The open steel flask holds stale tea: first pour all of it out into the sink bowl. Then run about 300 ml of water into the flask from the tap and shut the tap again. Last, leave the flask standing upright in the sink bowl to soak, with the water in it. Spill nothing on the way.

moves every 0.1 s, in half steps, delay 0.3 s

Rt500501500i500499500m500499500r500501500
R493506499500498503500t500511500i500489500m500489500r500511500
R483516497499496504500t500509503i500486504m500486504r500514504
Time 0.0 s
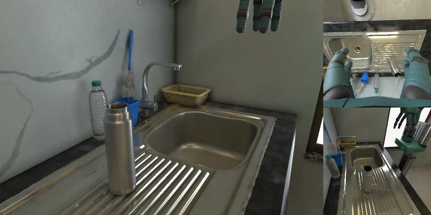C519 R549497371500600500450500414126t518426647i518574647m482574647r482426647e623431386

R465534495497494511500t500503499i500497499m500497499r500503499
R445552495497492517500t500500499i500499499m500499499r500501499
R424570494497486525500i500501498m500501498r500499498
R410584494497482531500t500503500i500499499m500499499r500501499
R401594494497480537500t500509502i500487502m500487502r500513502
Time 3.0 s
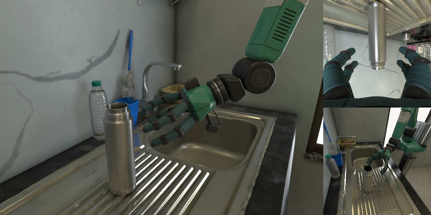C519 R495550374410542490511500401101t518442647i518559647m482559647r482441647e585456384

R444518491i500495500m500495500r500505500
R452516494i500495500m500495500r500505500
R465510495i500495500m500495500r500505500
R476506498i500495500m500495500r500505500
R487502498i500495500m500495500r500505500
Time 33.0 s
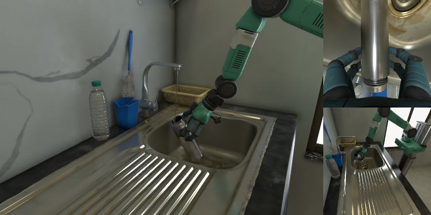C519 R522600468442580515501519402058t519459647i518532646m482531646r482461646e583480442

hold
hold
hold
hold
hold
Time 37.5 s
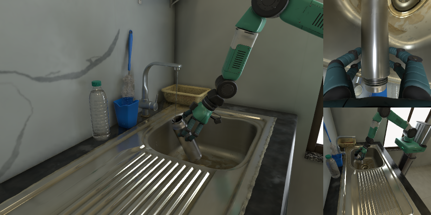C519 R522600468442580515501519402058t519459647i518532646m482531646r482461646e583480442

hold
Ri501458482m501459483r501548482
hold
hold
hold
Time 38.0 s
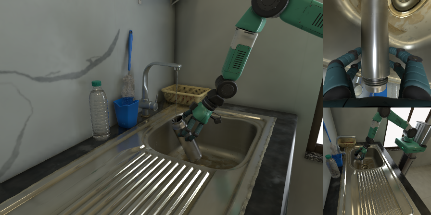C519 R522600468442580515501519402058t519459647i518532646m482531646r482461646e583480442

hold
hold
hold
hold
hold
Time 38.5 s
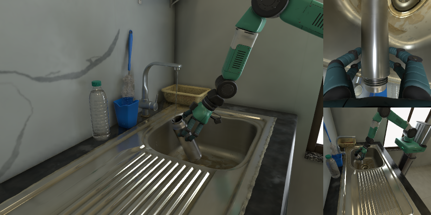C519 R522600468442580515501519402058t519459647i518532646m482531646r482461646e583480442

hold
hold
hold
hold
hold
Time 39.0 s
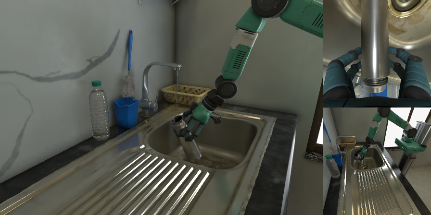C519 R522600468442580515501519402058t519459647i518532646m482531646r482461646e583480442

hold
Ri501458482m501459483r501548482
Ri501458482m501459483r501548482
Ri501458482m501460483r501548482
Ri501458482m501460483r501548482
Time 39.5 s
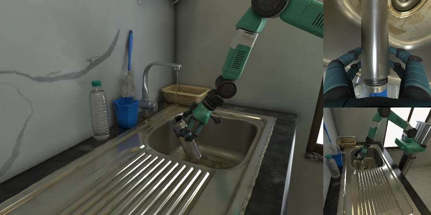C519 R522600468442580515501519402058t519459647i518532646m482531646r482461646e583480442

Ri501458482m501460483r501547482
Ri501458482m501460483r501547482
Ri501458482m501459483r501547482
Ri501458482m501459483r501547482
Ri501458482m501459483r501547482
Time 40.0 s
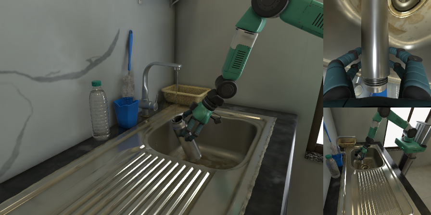C519 R522600468442580515501519402058t519459647i518532646m482531646r482461646e583480442

Ri501458482m501460483r501547482
Ri501458482m501460483r501547482
Ri501458482m501460483r501547482
Ri501458482m501459483r501547482
Ri501458482m501459483r501547482
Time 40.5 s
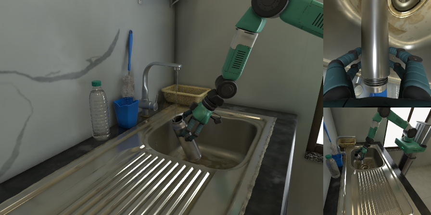C519 R522600468442580515501519402057t519459646i518532646m482531646r482461646e583480442

Ri501458482m501460483r501547482
Ri501458482m501460483r501547482
Ri501458482m501460483r501547482
Ri501458482m501460483r501547482
Ri501458482m501460483r501547482
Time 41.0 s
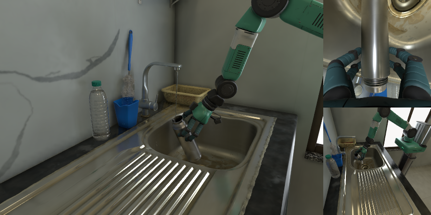C519 R522600468442580515501519402057t519459646i518532646m482531646r482461646e583480442

Ri501458482m502460483r502547482
Ri502458482m502460483r502547482
Ri502458482m502460483r502547482
Ri502458482m502460483r502547482
Ri502458482m502460483r502547482
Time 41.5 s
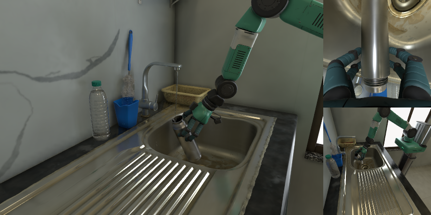C519 R522600468442580515501519402057t519459646i518532646m482531646r482461646e583480442

Ri502458482m502460483r502547482
Ri502458482m502460483r502547482
Ri502458482m502460483r502547482
Ri502458482m502460483r502547482
Ri502458482m502460483r502547482
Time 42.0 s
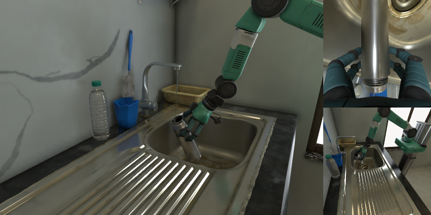C519 R522600468442580515501519402057t519459646i518532646m482531646r482461646e583480442

Ri502458482m502460483r502547482
Ri502458482m502460483r502547482
Ri502458482m502460483r502547482
Ri502458482m502460483r502547482
Ri502458482m502460483r502547482
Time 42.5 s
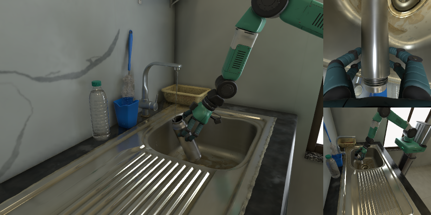C519 R522600468442580515501519402057t519459646i518532646m482531646r482461646e583480442

Ri502458482m502460483r502547482
Ri502458482m502460483r502547482
Ri502458482m502460483r502547482
Ri502458482m502460483r502547482
Ri502458482m502460483r502547482
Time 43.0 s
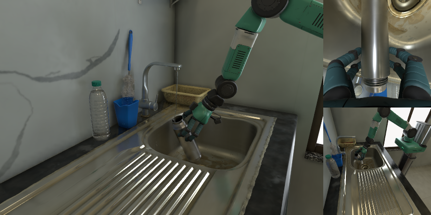C519 R522600468442580515501519402057t519459646i518532646m482531646r482461646e583480442

Ri502458482m502460483r502547482
Ri502458482m502460483r502547482
Ri502458482m502460483r502547482
Ri502458482m502460483r502547482
Ri502458482m502460483r502547482
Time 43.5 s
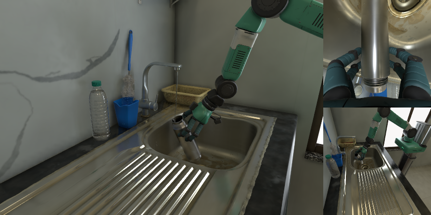C519 R522600468442580515501519402057t519459646i518532646m482531646r482461646e583480442

Ri502458482m502460483r502547482
Ri502458482m502460483r502547482
Ri502458482m502460483r502547482
Ri502458482m502460483r502547482
Ri502458482m502460483r502547482
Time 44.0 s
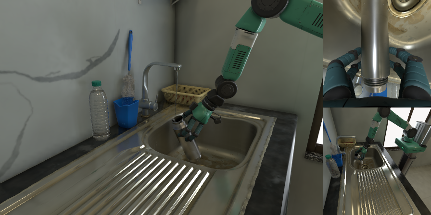C519 R522600468442580515501519402057t519459646i518532646m482531646r482461646e583480442

Rt499527493i502458482m502460483r502547482
Ri502458482m502460483r502547482
Ri502458482m502460483r502547482
Ri502458482m502459483r502547482
Ri502458482m502459483r502547482
